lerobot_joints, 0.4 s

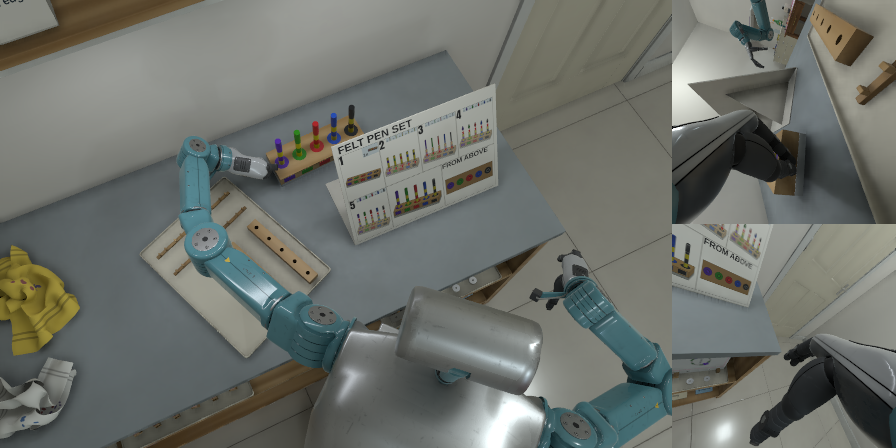R joints 67 43 -39 140 49 -114 64, 463 -193 137, 0 1 -100, 100 0 0, 96, tips 15 -12 123, 21 106 124, 4 106 125. L joints 62 75 -55 44 147 -84 -137, 505 559 35, 53 -18 -83, -6 97 -25, 0, tips 12 -37 125, 18 -44 123, 7 -43 70. Torso joints 179. Base. Camera -74 122 1384, 35 15 -93, 40 -92 0
{"right_j1.pos": 67.3, "right_j2.pos": 43.2, "right_j3.pos": -38.6, "right_j4.pos": 139.8, "right_j5.pos": 48.7, "right_j6.pos": -113.9, "right_j7.pos": 63.6, "right_grip.pos": 100, "right_thumb_x.pos": 15.0, "right_thumb_y.pos": -12.0, "right_thumb_z.pos": 123.1, "right_index_x.pos": 21.2, "right_index_y.pos": 105.6, "right_index_z.pos": 124.3, "right_middle_x.pos": 4.0, "right_middle_y.pos": 106.3, "right_middle_z.pos": 125.3, "left_j1.pos": 61.8, "left_j2.pos": 74.6, "left_j3.pos": -55.2, "left_j4.pos": 44.4, "left_j5.pos": 147.2, "left_j6.pos": -84.4, "left_j7.pos": -136.6, "left_grip.pos": 0, "left_thumb_x.pos": 11.6, "left_thumb_y.pos": -37.1, "left_thumb_z.pos": 125.1, "left_index_x.pos": 18.0, "left_index_y.pos": -44.4, "left_index_z.pos": 123.4, "left_middle_x.pos": 6.6, "left_middle_y.pos": -43.4, "left_middle_z.pos": 70.0, "t1.pos": 178.9, "forward.pos": 0.0, "left.pos": 0.0, "turn_left.pos": 0.0}

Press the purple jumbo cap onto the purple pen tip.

{"right_j1.pos": 67.3, "right_j2.pos": 43.2, "right_j3.pos": -38.6, "right_j4.pos": 139.9, "right_j5.pos": 48.7, "right_j6.pos": -113.9, "right_j7.pos": 63.7, "right_grip.pos": 100, "right_thumb_x.pos": 15.0, "right_thumb_y.pos": -12.0, "right_thumb_z.pos": 123.1, "right_index_x.pos": 21.2, "right_index_y.pos": 105.6, "right_index_z.pos": 124.3, "right_middle_x.pos": 4.0, "right_middle_y.pos": 106.3, "right_middle_z.pos": 125.3, "left_j1.pos": 59.3, "left_j2.pos": 77.3, "left_j3.pos": -54.4, "left_j4.pos": 49.1, "left_j5.pos": 146.2, "left_j6.pos": -84.8, "left_j7.pos": -145.5, "left_grip.pos": 0, "left_thumb_x.pos": 15.8, "left_thumb_y.pos": -53.3, "left_thumb_z.pos": 120.2, "left_index_x.pos": 18.5, "left_index_y.pos": -39.3, "left_index_z.pos": 120.7, "left_middle_x.pos": 6.6, "left_middle_y.pos": -43.3, "left_middle_z.pos": 70.6, "t1.pos": 178.8, "forward.pos": -0.1, "left.pos": 0.1, "turn_left.pos": 0.0}
